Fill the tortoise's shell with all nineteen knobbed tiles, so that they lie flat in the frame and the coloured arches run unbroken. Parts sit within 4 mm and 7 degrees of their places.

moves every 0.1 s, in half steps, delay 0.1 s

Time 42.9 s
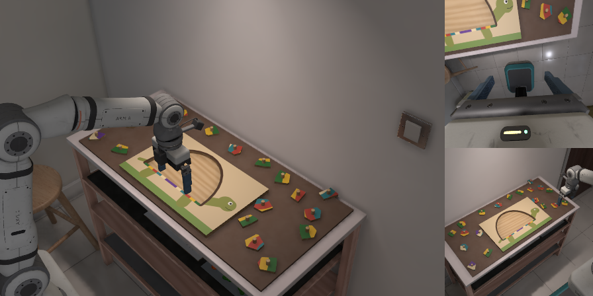C540 R458743511499600500564501423110e387658458

hold
B500500504
B500500513
B500500528
R498500500 B500500546
R498500502 B500501562
R498500502 B500501577
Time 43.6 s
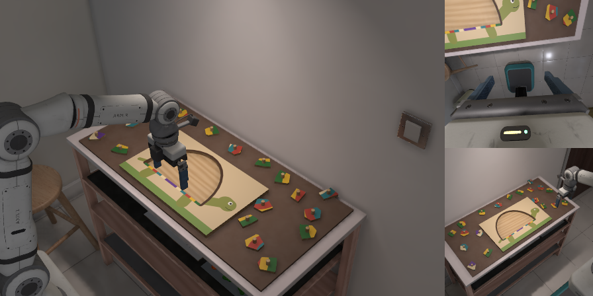C540 R454743516499600500568501426110e386658459

R498500502 B501501591
B501502602
R498500502 B501503609
B501504613
R498500500500498500500 B501506611
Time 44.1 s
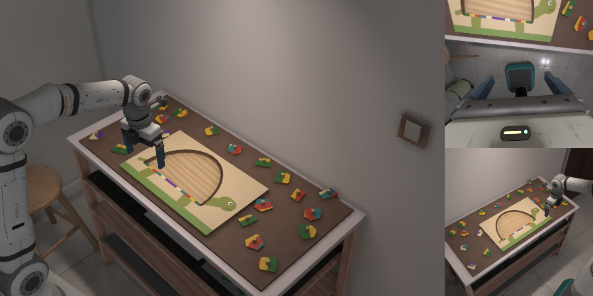C540 R432743536499600500583501444110e381658464

B501507606
R500500500 B500508600
B501510590
B502511576
R502502502 B501511562
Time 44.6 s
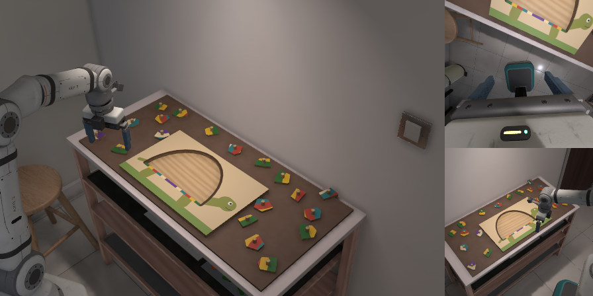C540 R404743552499600500595501469110e373658469

B501512546
R502500500500502500500 B502513528
R502500500 B505514514
R504500498 B512514498
B521513478
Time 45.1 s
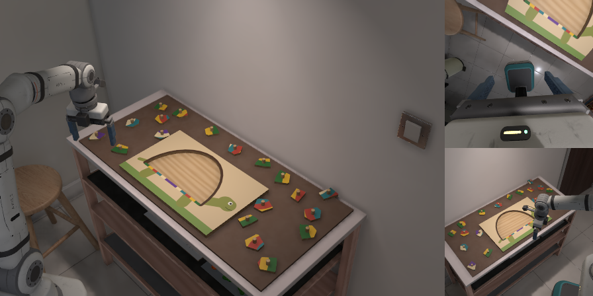C540 R394743555499600500597501477110e370658470

B530512456
R504502504 B537510434
B543508416
B548506402
R502500502 B552504391
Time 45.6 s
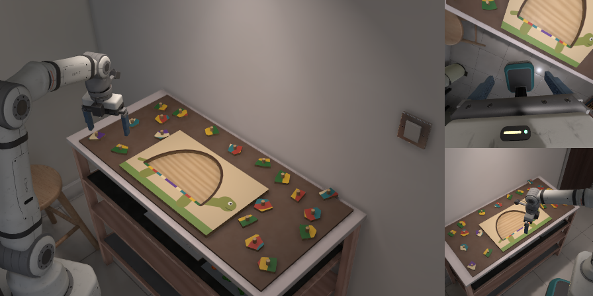C540 R406743569499600500596501471110e375658484

R502500500500502500500 B554502384
R502500500 B556499380
B557496378
B555494384
B550494393
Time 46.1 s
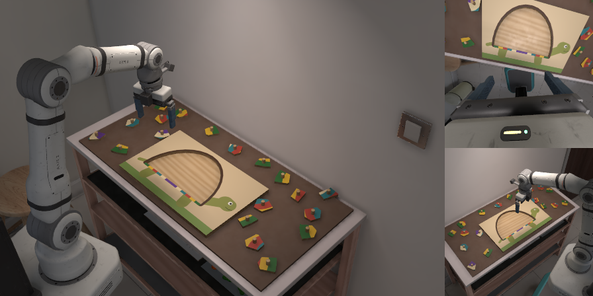C540 R439743579499600500587501451110e392658504

B546490408
B540488429
B531488445
R492496499 B523485471
R496498500500498500500 B514482496
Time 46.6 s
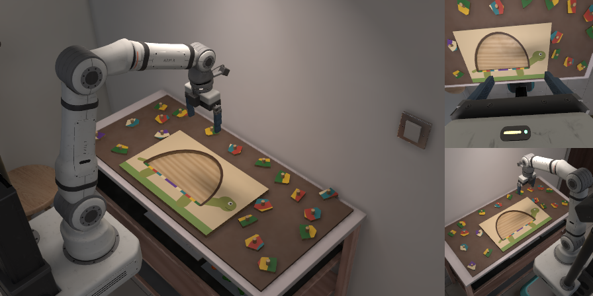C540 R478743576499600500569501428110e410658517

R496500502
R496498500
hold
R502500498
hold
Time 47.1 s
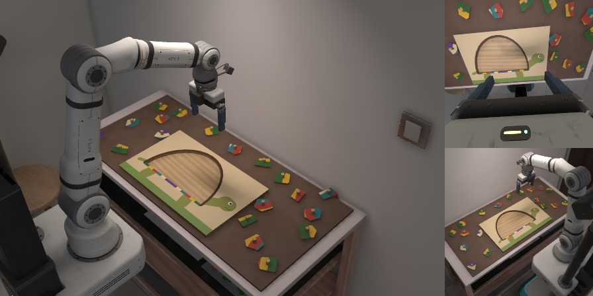C540 R479743577499600500569501428110e413658519

hold
hold
hold
R497502506500500500460 B500500500
R492506517500498498460
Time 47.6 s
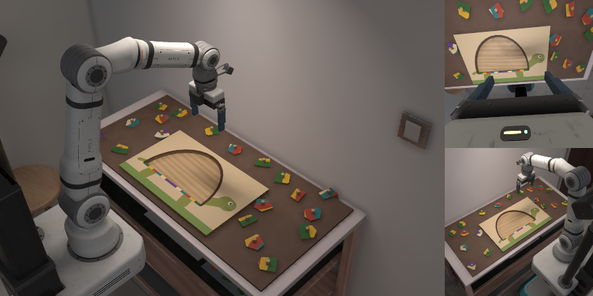C540 R479743577499600500570501428110e413658519

R481516543500496498460
R470526570502496498460
R455540598504494496460
R447552617505492495460
R442560626505490495460
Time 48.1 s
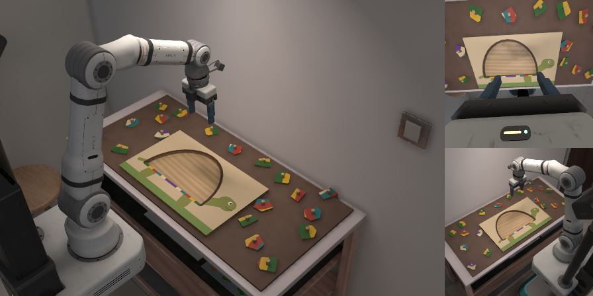C540 R472750593502600501572499431073e414659525

R443562630505490495460
R441562630505490495467
R441562630508490497500
R441564630508490497500
R443564630508490497500
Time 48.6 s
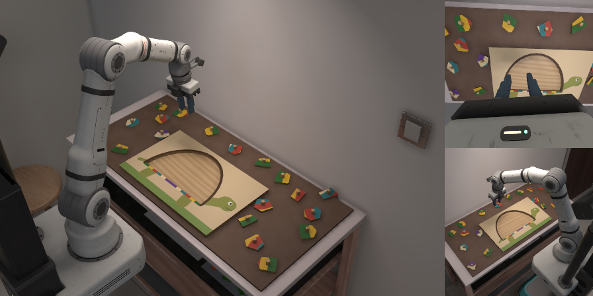C540 R457765625505600505578499437028e417666544

R441562630506490497500
R443562630506490497500
R443564630507490495500
R443564630507492495500
R441562630508492497500
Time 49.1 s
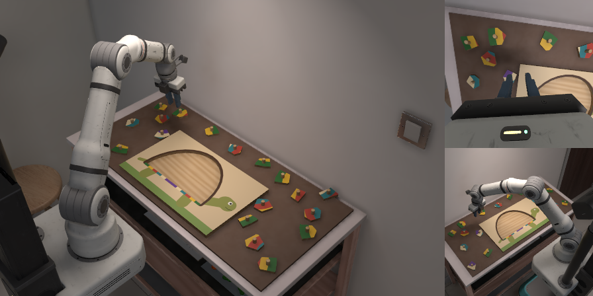C540 R443781657508599510583499444027e416681568

R443562630508490497500
R445562629508490497500
R446558625508490497500
R451548611506492497500
R460538591506494497500
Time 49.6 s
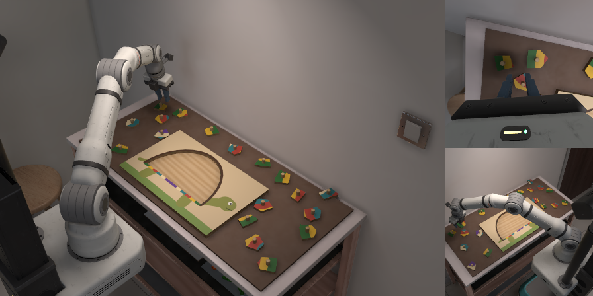C540 R428796689509598516587500451027e410707590

R475526559506496497500
R488516532
R497506512
hold
hold
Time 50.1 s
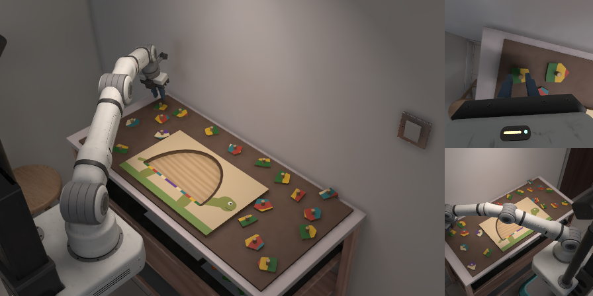C540 R423801700510598518588500453027e407725599

hold
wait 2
R500510496
R501520492
R501532490
R501534492
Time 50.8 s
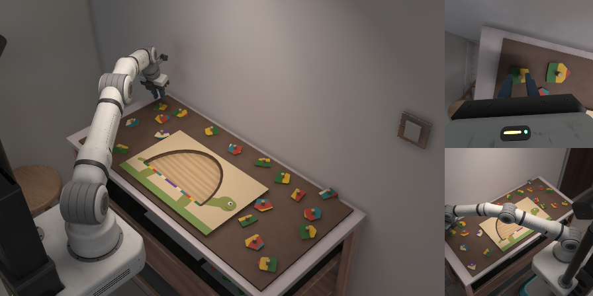C540 R423803699510598518588500453027e407725598

R499532494
R500522498500500500473
R500512500
hold
hold
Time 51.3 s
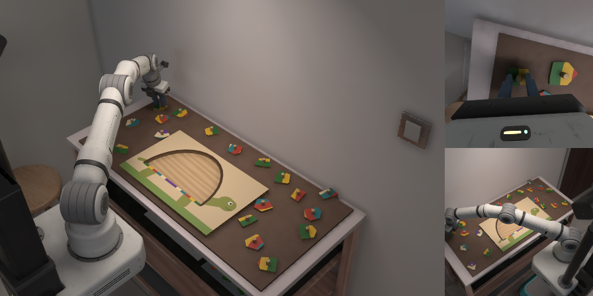C540 R424810698510598518588500453026e407726599

hold
hold
R500498500
R500490500
R500480498
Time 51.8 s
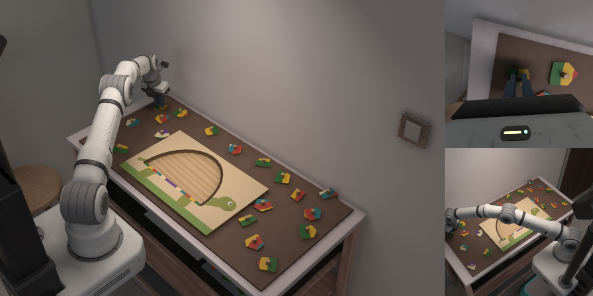C540 R424810698510598518588500453011e407726599

R501460492
R500446482500502500500
R501448456500506500500
R501466425500510500500
R503484393498514500500
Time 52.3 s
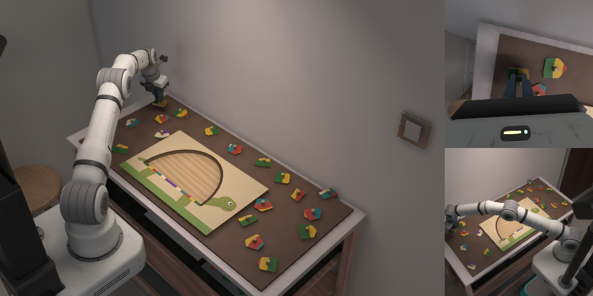C540 R424801694510598518587500451011e407716595

R505492373498516500500
R504498363498518500500
R503500359500518500500
R501500359498518502500
R503500359498518502500
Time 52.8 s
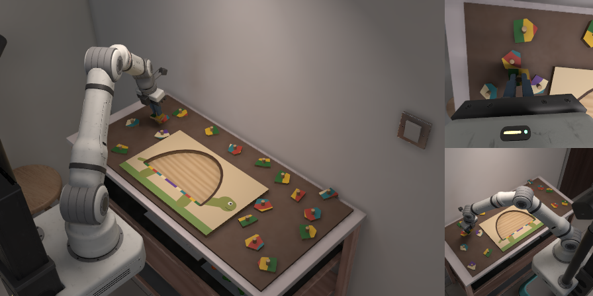C540 R425799664513598517580500440011e407689578

R503500359498520500500
R503502359498520500500
R504500361498520500500
R504500365498518500500
R504500381498516500500
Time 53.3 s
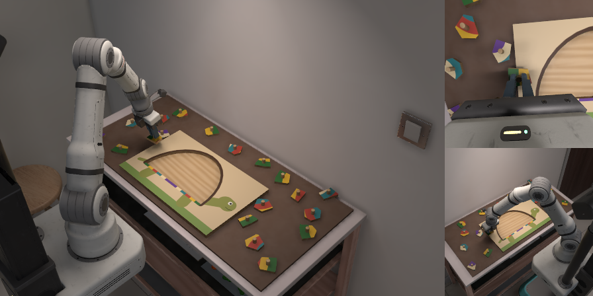C540 R426799628515598515568501427011e406673559

R503502403498512500500
R501506437498508500500
R500506466
R501506488500502500500
hold
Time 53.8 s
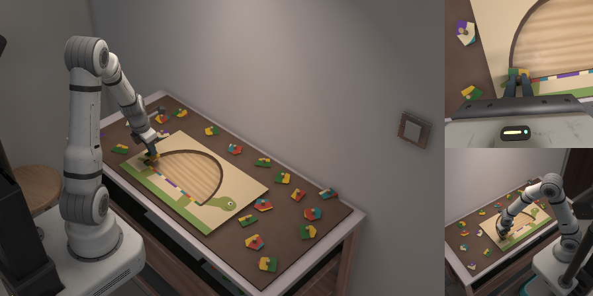C540 R427800608516598513561500421011e406666548

hold
hold
R500500500
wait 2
R502510498
R505520495
R505530495
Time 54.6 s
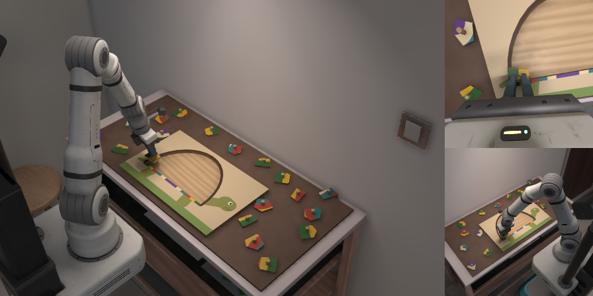C540 R427801607516598513561500421011e406666549

R502530498
R498526498
R496522498
R496514500
R498510500
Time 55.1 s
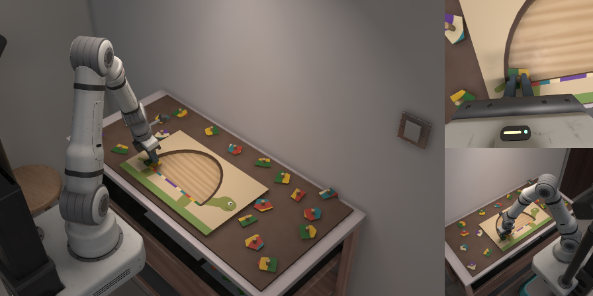C540 R427808606516598513561500421011e407670554

hold
hold
hold
R498502500498500500510
hold
hold
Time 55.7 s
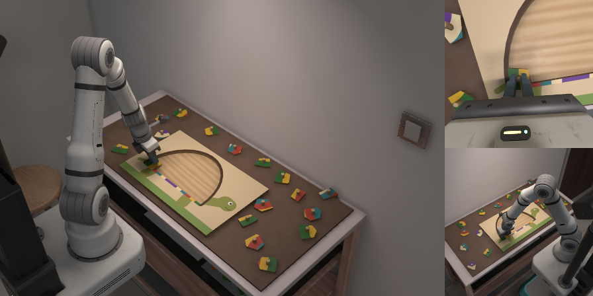C540 R427809606517598512561500421014e407670555

hold
R502496498
R502490498
R504476500
R508460503
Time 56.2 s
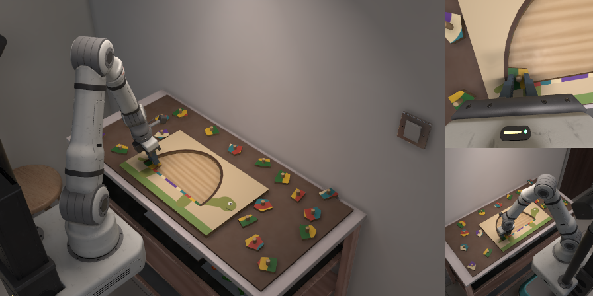C540 R427808606516598512561500421021e407670555

R529458509500504502505
R558468515498508504500
R589484524495510507500
R614494531493512507500
R629500533493514507500
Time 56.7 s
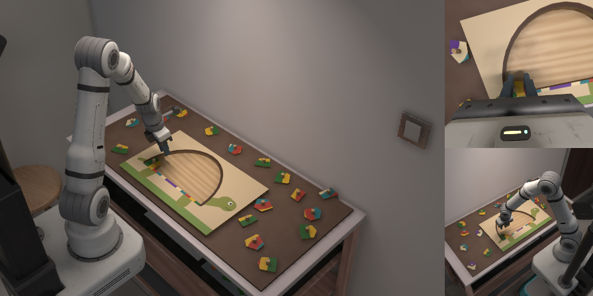C540 R440800610513599510557500418023e412668551

R635500534495516509500
R635500536495516509500
R635500536495514509500
R633500535495514509500
R633500535495514509500
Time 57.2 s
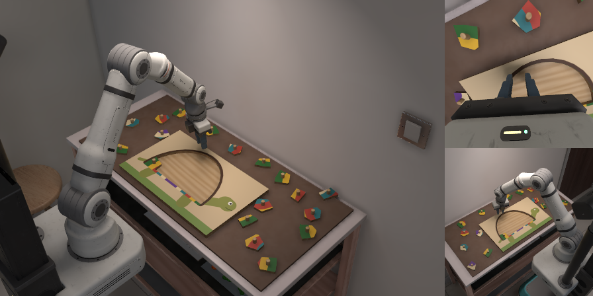C540 R474800619506600503546500411026e430679558

R623502532497514506500
R606504528496512504500
R577502519498508504500
R546504513500506502500
R521504506
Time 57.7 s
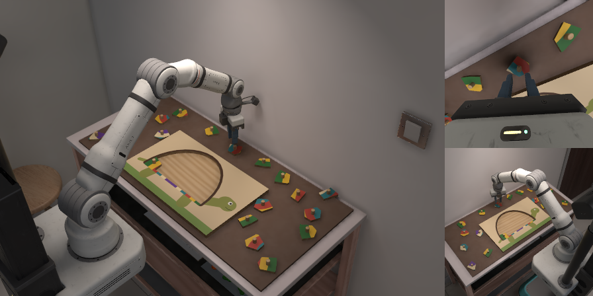C540 R500801626500600500537500407026e447695565

R504504502
hold
hold
hold
R498510500
R498522498
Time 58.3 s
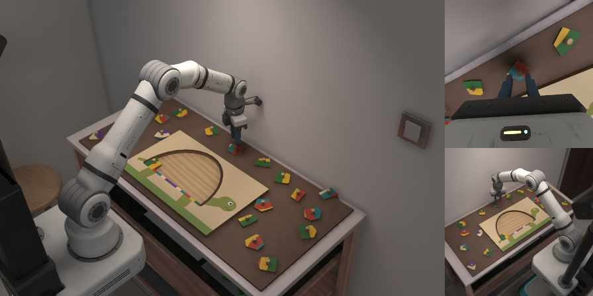C540 R501802626500600500536500407026e449697565

R498536498
R498538498
R498534498
R498524500500500500474
R500512500
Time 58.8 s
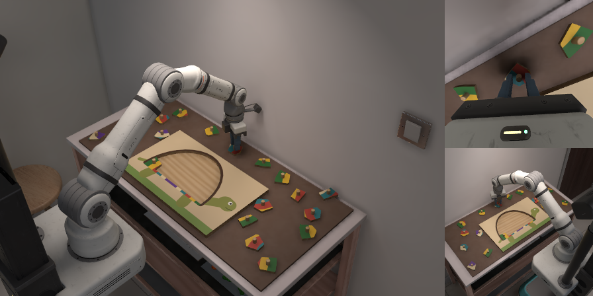C540 R501810626500600500536500407026e450700567

R500504500
hold
hold
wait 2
R500492500
R498480500
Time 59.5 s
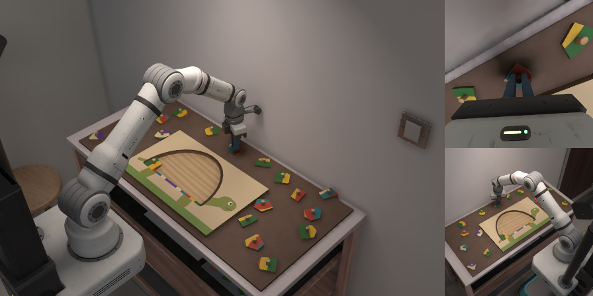C540 R501811626500600500536500407011e450701567

R496460498500496500500
R491446495500490500500
R479450490500474500500
R464468484498456500500
R447486478498438500500
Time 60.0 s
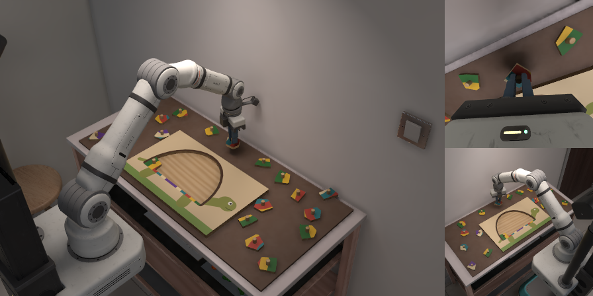C540 R498801625500600500547500412011e447695564

R438494473498426500500
R434498470500420502500
R432498470500418502500
R432498472500418500500
R432498472498418500500
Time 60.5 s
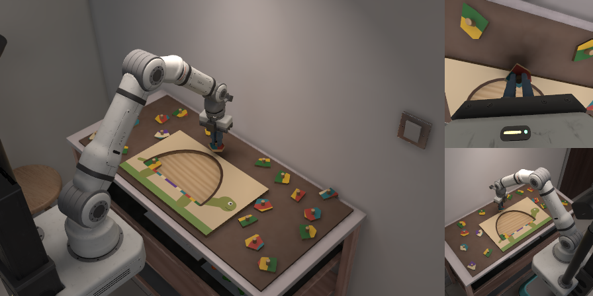C540 R482800618500600500591500459011e439685560

R432500470498420500500
R434500470498420500500
R434500470500418500500
R432498472500418502500
R432500472500418502500
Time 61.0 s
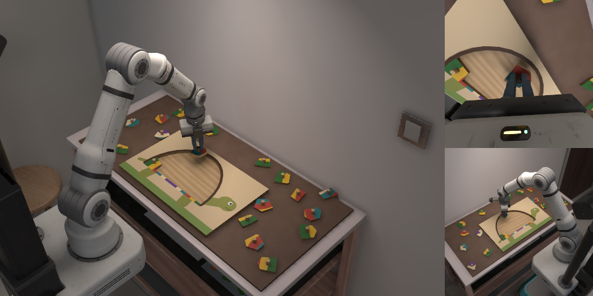C540 R467800611501600500598499521011e430677556

R432498472498418500500
R432498470498418500500
R432498470500418500500
R434500470500420502500
R436500471500422500500
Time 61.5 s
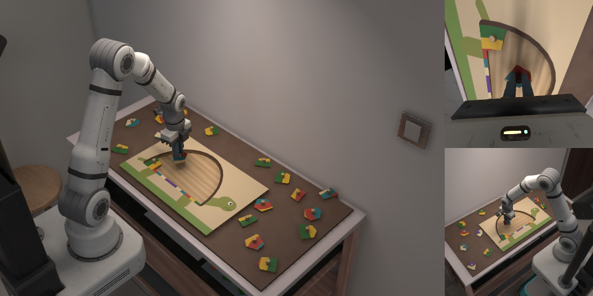C540 R448800603500600500554500584011e421671551

R443500477498430500500
R453500481500442500500
R470504487500462502500
R485506492500480502500
R494506497
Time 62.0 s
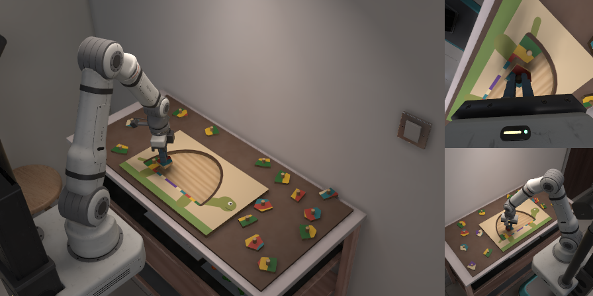C540 R437800598500600500510500600011e415667547

hold
hold
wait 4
R498510500
R496520502
R496530502
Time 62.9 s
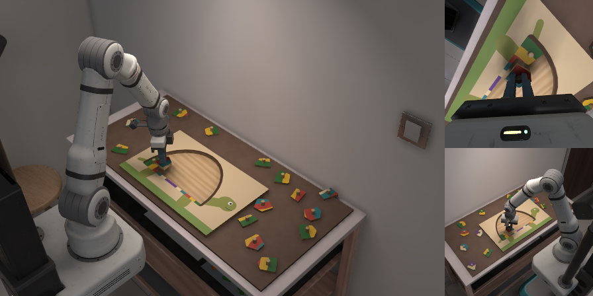C540 R436802598500600500507500600011e415668548

R498530500
R498528496
R498520498
R498514498
R500508500
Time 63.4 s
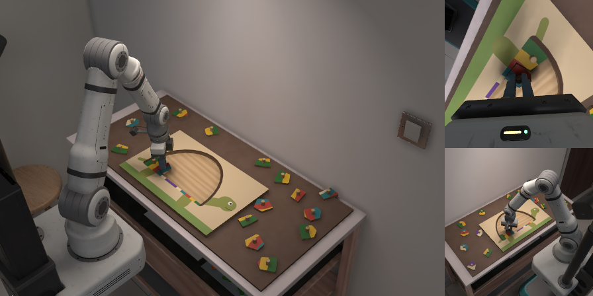C540 R436808598500600500507500600011e417671553

hold
R500502500
hold
hold
R500502500500502498510
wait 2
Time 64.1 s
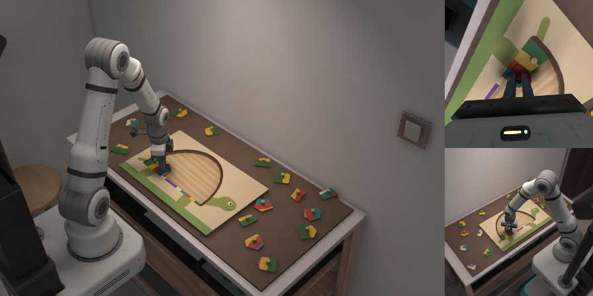C540 R435809598500600500507500600011e417671554

hold
hold
hold
R500496500
R500488500
R500474502
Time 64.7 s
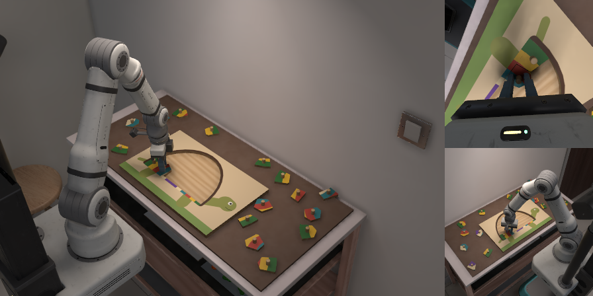C540 R436810598500600500508500600021e417671554

R499460508
R497456527500502500505
R494466551500504500500
R491482578500508500500
R489494598500510500500
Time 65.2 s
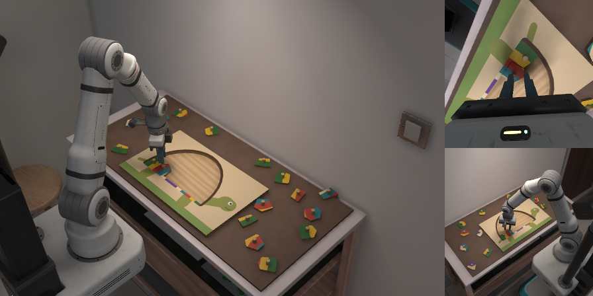C540 R435802601500600500509500600021e414669551

R487500610500512500500
R488500616500512500500
R488500618502512500500
R488500616502512500500
R486502606502512500500
